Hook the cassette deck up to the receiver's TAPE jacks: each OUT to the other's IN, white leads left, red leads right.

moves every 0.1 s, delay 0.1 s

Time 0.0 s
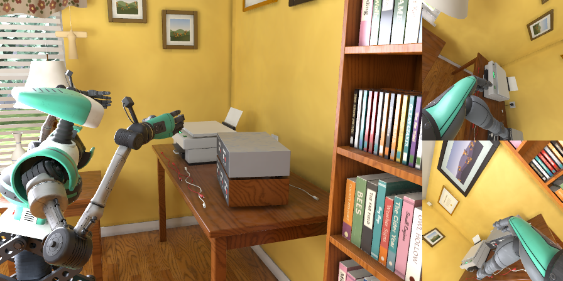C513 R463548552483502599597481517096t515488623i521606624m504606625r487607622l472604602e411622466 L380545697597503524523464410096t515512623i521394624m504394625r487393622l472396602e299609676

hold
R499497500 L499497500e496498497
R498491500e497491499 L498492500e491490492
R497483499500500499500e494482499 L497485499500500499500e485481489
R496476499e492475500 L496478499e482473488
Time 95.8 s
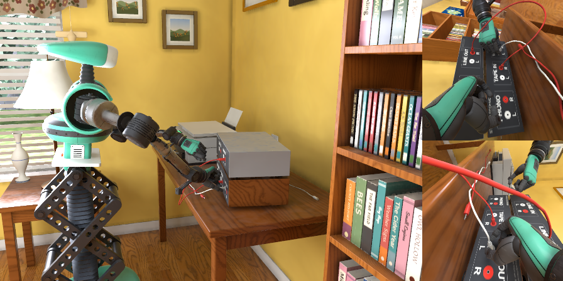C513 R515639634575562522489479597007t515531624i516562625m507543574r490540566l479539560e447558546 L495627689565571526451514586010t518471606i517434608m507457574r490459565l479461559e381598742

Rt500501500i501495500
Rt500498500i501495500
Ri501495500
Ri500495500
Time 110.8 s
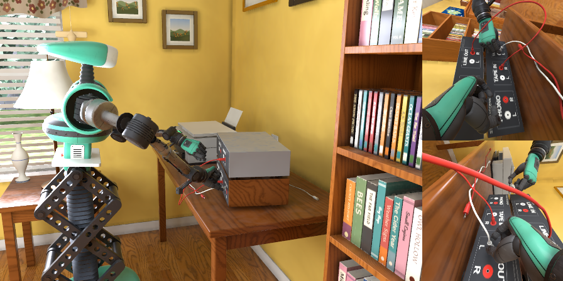C513 R516638633575563521490479597000t515535624i517556625m507545564r490543556l478542551e446559546 L495627689565571526451514586010t518471606i517434608m507457574r490459565l479461559e381598742

Rt500495502i499517503m500500502r500498502l501499501
Rt499465502i498538502m500499507r500499504l500499501
Rt498460500i498541500m500498508r500497507l501497505
Rt500463497i499529497m500500506r500499507l500499505
Rt501480496i500516496m500500505l501499504
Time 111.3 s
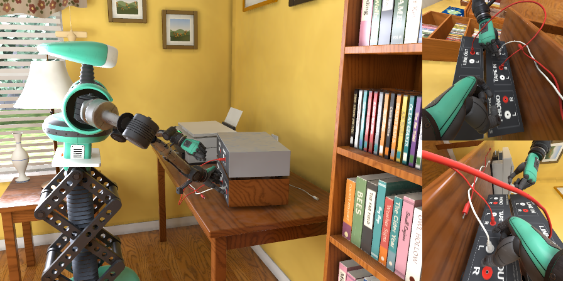C513 R516638634575562522489479597062t514493625i515597626m507544572r490540564l478539556e447559546 L495627689565571526450514586010t518471606i517434608m507457574r490459565l479461559e381598742

Rr500501503
Ri500506498r500500502l500500502
Rl500500502
hold
Rl501500502
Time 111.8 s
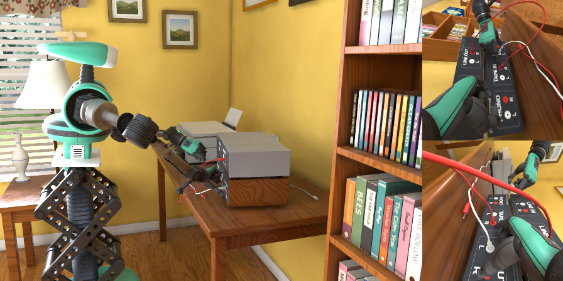C513 R516638634575563522490479597071t515488623i515604624m507543575r490540566l479539560e446559546 L495627689565571526451514586010t518471606i517434608m507457574r490459565l479461559e381598742

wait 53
Rt500503501i500499500 L500499501
R499498499t500511501i500494501 L499497503500499500500
R498496499t500515501i500489501 L498494507500497501500
R497493498t500513498i500492499 L495489514500495501500
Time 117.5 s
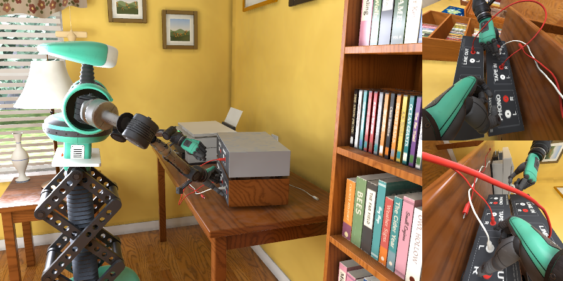C513 R515638633575563522490479597053t515501624i515593627m507543575r490540566l479539560e446559545 L494626691564572528448514584010t518471606i517434608m507457574r490459565l479461559e381598742

R496491498t500510493i500495498e497493495 L494484521500492501500
R494488496500501500500t500511487i500493490 L492479528500489501500
R493486494500502501500t501510485i501489483 L490475534501487502500
R491486490499504501500t501510489i501490484 L489471538501485502500
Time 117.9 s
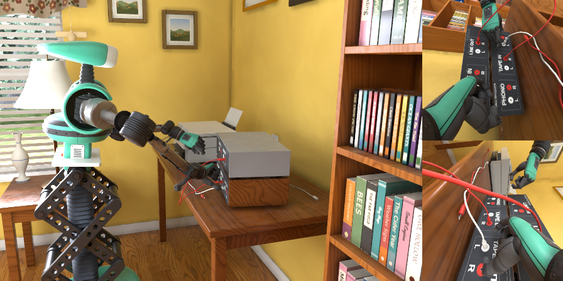C513 R513633632575563521491479597034t516513612i516582616m507543575r490540566l479539560e444556542 L491618702559572536437513577010t518471606i517434608m507457574r490459565l479461559e377596745

R490487487498506502500t501512494i501491491 L489469541501484502500
R489490485498508502500i501490498 L489469541500483503500
R490492484497509503500t500504499i501490500 L489469542500484503500
R491493483497510503500i501495500e490491490 L488469542501484502500
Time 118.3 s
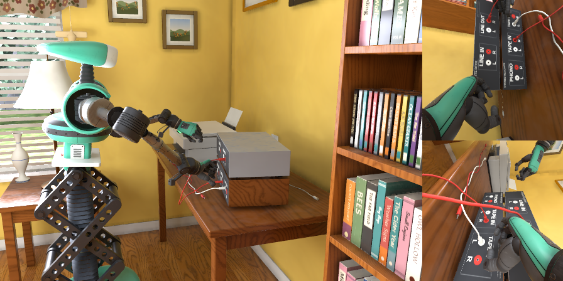C513 R509629626575566511501482598017t517524606i517569608m507543575r490540566l479539560e440551538 L487606719547574548421510561010t518471606i517434608m507457574r490459565l479461559e375592750

R491492483497511503500t500499500i500497500e488492488 L487470543501484502500
R490491484497511503500e488494489 L485473543501484502500
R491489485497511503500t501503500e488493489 L483476545500485503500
R491487485497511503500t500504500e487496490 L481479546500487502500
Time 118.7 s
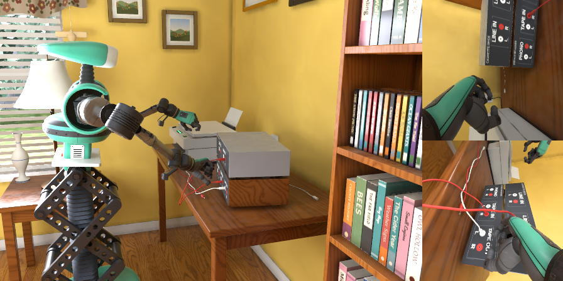C513 R505626619573569497517486597016t517524606i517567608m507543575r490540566l479539560e435548533 L480595738533575558409507542010t518471606i517434608m507457574r490459565l479461559e372587755

R491487486496511503500t500503499i501496498m500500499r500500499l500500499e486499489 L480481546501487502500
R491487486496510504500t500501500i500499500r500499500l500501500e486501490 L479482546501487502500
R491488486497510504500t500502499i500497499r500500499l500500499e486503491 L479483546500487502500
R492486486497511503500t500501501i499502501r500500501l500500501e487503492 L479483546500488502500
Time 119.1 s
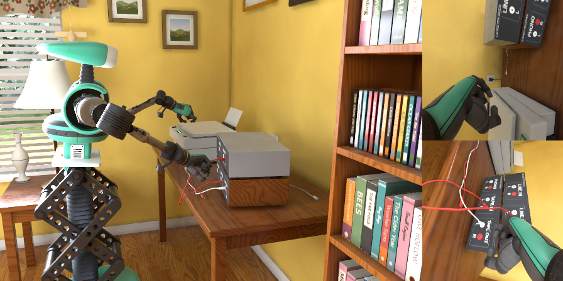C513 R501620611567572483533492594011t517528606i518564607m507543574r490540566l479539559e429548529 L470587759519575563403505523010t518471606i517434608m507457574r490459565l479461559e365580760

R492487487497511503500m500500501 L479483546501488502500
R492488488497509503500 L479482546501488502500
R493489489498508502500 L479482546501487502500
R495491490498507502500 L479483545500488502500
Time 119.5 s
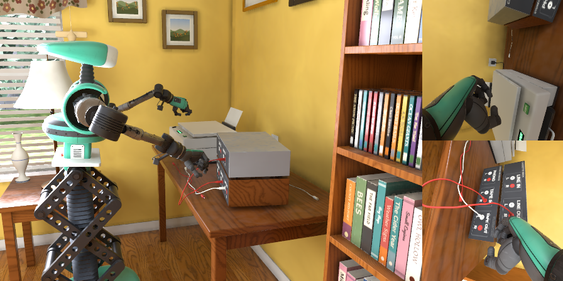C513 R498616607562574473544496590012t517528607i517566608m507543575r490540567l479539560e425549526 L463580776507575566400502508010t518471606i517434608m507457574r490459565l479461559e359573764

R496492492498506502500r500500499 L481485542500489501500
R497493493498505502500 L484487535500490501500
R497495495499504501500 L487490528501492501500
R498497496499503500500 L491492519501495501500
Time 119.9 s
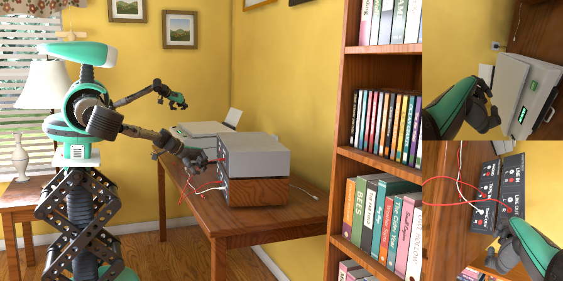C513 R496613603558574467551499586012t517528607i517566608m507543575r490540566l479539560e423549525 L455575793496574567400501493010t518471606i517434608m507457574r490459565l479461559e356569766

R498498498499502500500 L495495512500497501500
hold
R500499500 L499499502
L500500500
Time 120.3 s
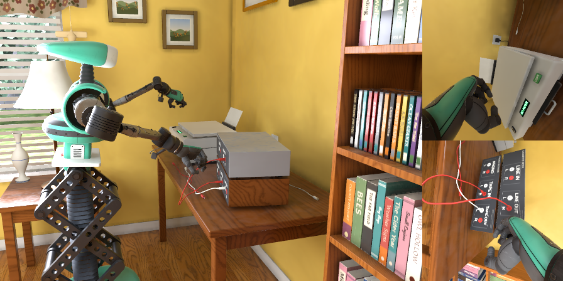C513 R496613603557574465552500585012t517528607i517566608m507543575r490540566l479539560e423549525 L454574795494575566400500491010t518471606i517434608m507457574r490459565l479461559e356568766

hold
hold
B503501494
B508503482
B514506468
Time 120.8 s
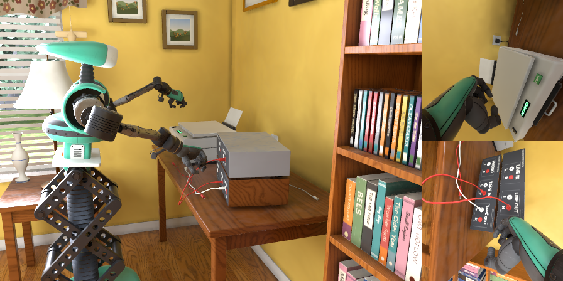C513 R496612600556574463555499584012t517528607i517566608m507543575r490540566l479539560e422549525 L460573793497575567400500495010t518471606i517434608m507457574r490459565l479461559e359568767

B519507456
B524509446
B528510436
B531512428
